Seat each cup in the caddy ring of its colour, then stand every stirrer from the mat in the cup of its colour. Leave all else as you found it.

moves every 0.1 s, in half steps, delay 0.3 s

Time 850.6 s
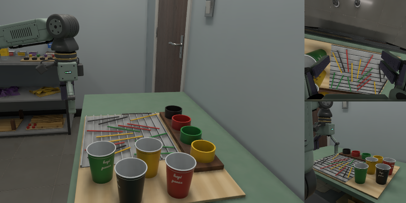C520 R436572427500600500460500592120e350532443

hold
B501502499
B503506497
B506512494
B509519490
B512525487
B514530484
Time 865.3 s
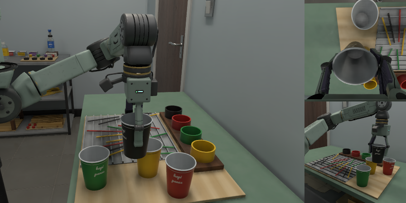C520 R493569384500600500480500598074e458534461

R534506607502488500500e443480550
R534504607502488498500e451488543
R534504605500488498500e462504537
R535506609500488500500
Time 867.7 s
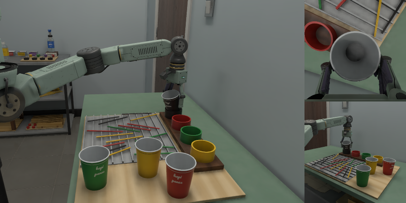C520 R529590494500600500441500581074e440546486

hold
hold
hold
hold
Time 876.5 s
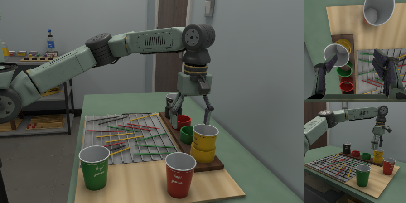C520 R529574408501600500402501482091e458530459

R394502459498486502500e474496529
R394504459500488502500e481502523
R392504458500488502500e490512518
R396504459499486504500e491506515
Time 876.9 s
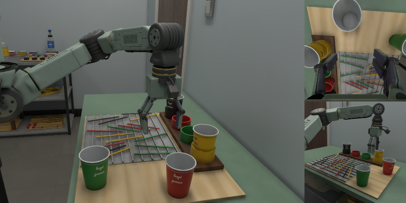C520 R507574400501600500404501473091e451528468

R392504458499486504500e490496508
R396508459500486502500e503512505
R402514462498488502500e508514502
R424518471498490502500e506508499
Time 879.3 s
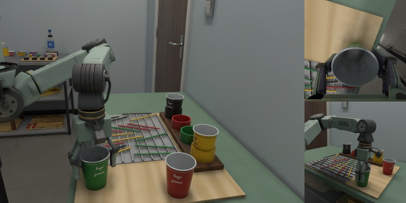C520 R465598384500600500410500456084e450536473

R500498498
R500486498
R500472500
R500458502
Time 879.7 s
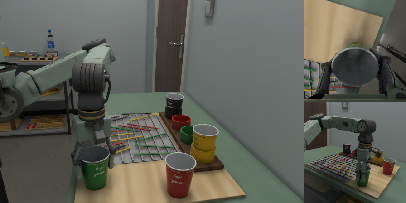C520 R465598384500600500410500456073e450536473

R500450500
R500452500
R500466500
R500482500
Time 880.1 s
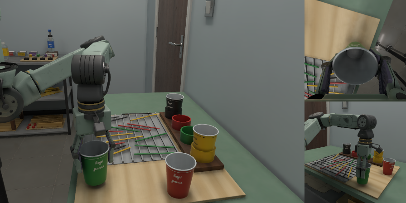C520 R465591384500600500410500456073e450534472

R500494500
hold
hold
hold
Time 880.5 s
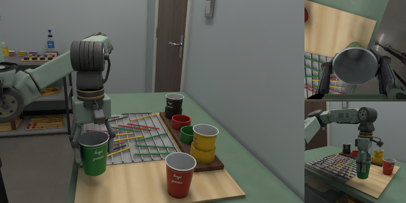C520 R465585383500600500410500456073e448531472

R513484509500498500500
R529470520500494500500
R551462539500490500500
R570466557500488500500
R585476566500486500500
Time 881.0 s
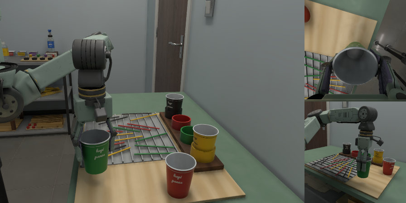C520 R466583385500600500410500455073e448531472

R590488571500484500500
R592496571500484500500
R592498571500484498500
R590498569502486498500
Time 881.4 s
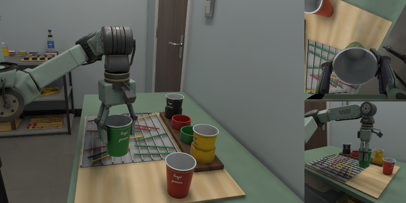C520 R481577396500600500415500448073e444531476

R590498569502486498500
R590498569500484498500
R594498572500484498500
R590498569500486498500
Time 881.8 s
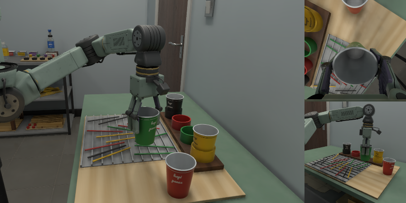C520 R500576411499600500421499439073e443534479

R591498567502486498500
R592498569502484498500
R591500567502484498500
R582520561500486498500
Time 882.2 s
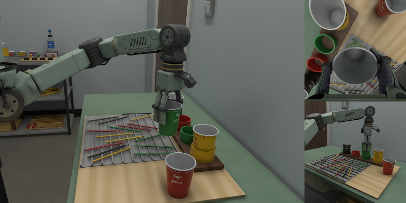C520 R519576425499600499428499430073e447535476

R569544551500490498500
R541562531501494496500
R516566509503498496500
R502562498
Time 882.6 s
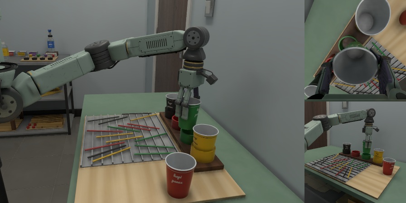C520 R536578439499600499436498423073e454537469

R500550498500500498518
R500528498
R500508500500500500500
hold
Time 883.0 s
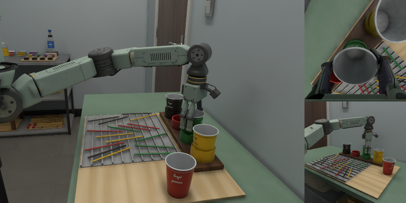C520 R540591441500600500437500422073e456544470

hold
hold
R500500498
hold
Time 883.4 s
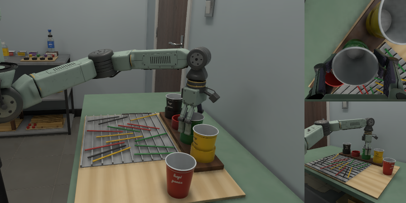C520 R540593441500600500437500422091e456545471

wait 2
R500480500
R500458502
R500428500
R499412496
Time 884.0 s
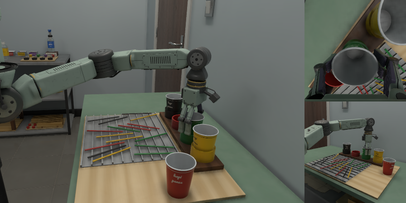C520 R540593441500600500437500422091e456545471

R491416472500496500500
R485434444500490500500
R478466418500486500500
R472488405500484500500
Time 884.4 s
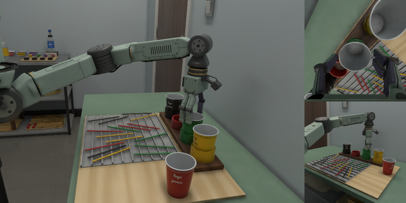C520 R540580441500600500437500422091e456539468

R470502396500484500500
R470502394500484500500
R470502396500484502500
R470502396500484502500
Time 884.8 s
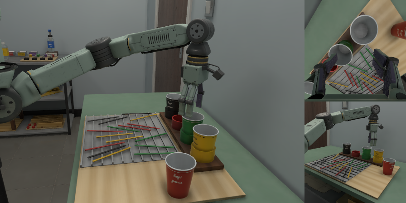C520 R535571426500600500444500417091e456534463

R471504398500484500500
R470508396498484500500
R471518400498484500500
R475528411500486502500
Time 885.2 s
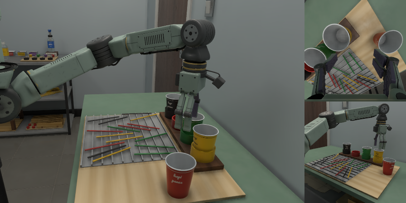C520 R529571404500600501454500411091e459532457

R481530433500490502500e520516471
R486528456498494500500
R494518480498496500500
hold
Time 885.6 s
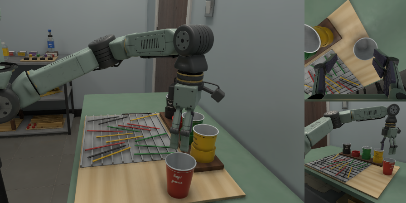C520 R523575384500600501465501406091e463531449

hold
hold
R500520500
R500542500
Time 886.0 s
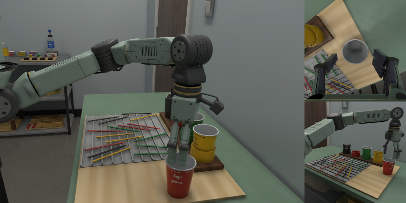C520 R521579378500600500468500405091e465533447

R502566500
R502574500
R500568500
R498556500
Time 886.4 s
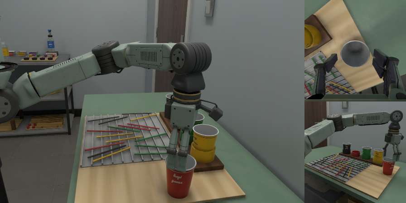C520 R522584378500600500468500405091e465535448

R500528500
hold
hold
R500498500500500500482
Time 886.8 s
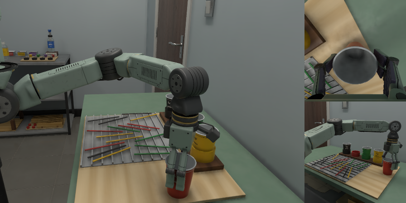C520 R521597378500600500468500405091e467541450

hold
hold
hold
hold
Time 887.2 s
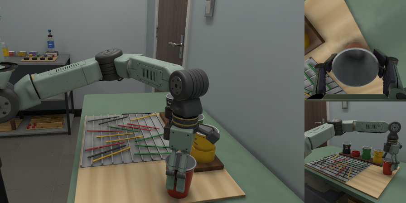C520 R522598378500600500468500405087e467542450

hold
R500498500
R500488500
R500474500
R500458500
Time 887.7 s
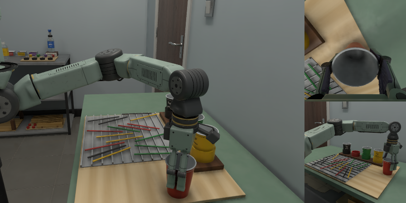C520 R522598378500600500468500405073e467542450

R500448500
R500452500
R498466500
R500482500
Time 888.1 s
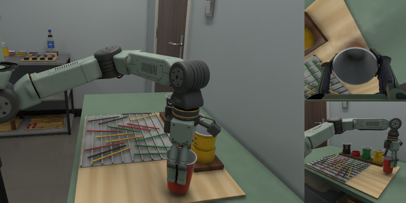C520 R522591378500600500468500405073e466539449

hold
hold
hold
R501478506
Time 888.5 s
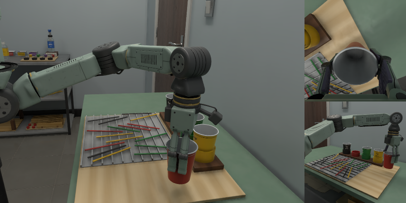C520 R522585378500600500468500405073e466536448

R501454516
R504428533500502500500
R508418553500504500500
R511432578500504500500
R515458601500504500500
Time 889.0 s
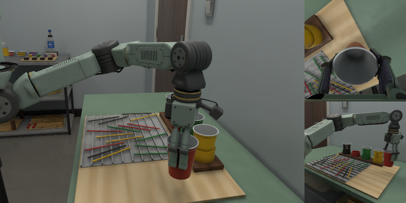C520 R522581379500600500468500405073e465534448

R516480613500506500500
R516490613502506500500
R516494613502506500500
R516494615500506500500
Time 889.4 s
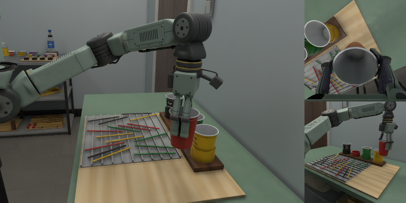C520 R524567395500600500465500406073e460529454

R516494615500508500500
R515492617502506500500
R516494615502506500500
R517494618502506500500
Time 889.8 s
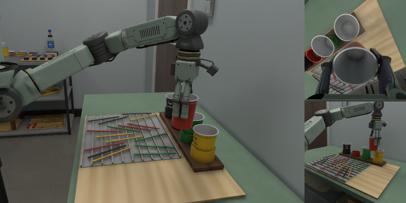C520 R527565418500600499461499408073e454530465

R518494616500506500500
R516498613500506500500
R515518607502506498500
R512542592502506498500
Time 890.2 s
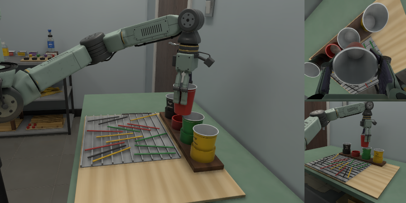C520 R531564443500600500456500410073e450531471

R509576557
R505600527
R501600504
R500582500
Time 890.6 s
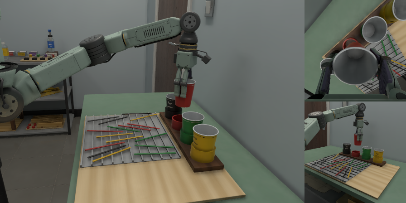C520 R534567464500600500452500412073e448534474

R500562498
R500550500500500500518
R500530500
hold
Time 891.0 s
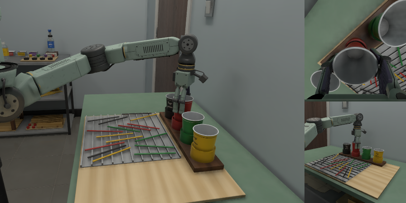C520 R534586468500600500452500412073e447543480

hold
hold
hold
hold
